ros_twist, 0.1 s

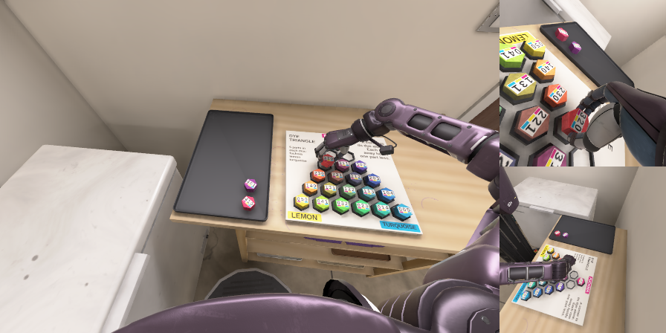R 471 -289 903, 1 1 -100, 19 98 1, 31, tips 12 17 104, 20 61 105, 5 61 105, -8 35 47, -18 35 43. Base. Camera 123 -10 1386, 57 -4 -82, -8 -100 0

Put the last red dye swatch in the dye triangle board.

twist: {linear: {x: -0.001, y: -0.004, z: -0.001}, angular: {x: -0.02, y: 0.01, z: -0.05}}
gripper: {position: 0.016}
thumb: {thumb_x: 0.000, thumb_y: 0.000, thumb_z: 0.000}
index: {index_x: 0.000, index_y: 0.000, index_z: 0.000}
middle: {middle_x: 0.000, middle_y: 0.000, middle_z: 0.000}
ring: {ring_x: 0.000, ring_y: 0.000, ring_z: 0.000}
little: {little_x: 0.000, little_y: 0.000, little_z: 0.000}
cmd_vel: {linear: {x: 0.000, y: 0.000}, angular: {z: 0.00}}
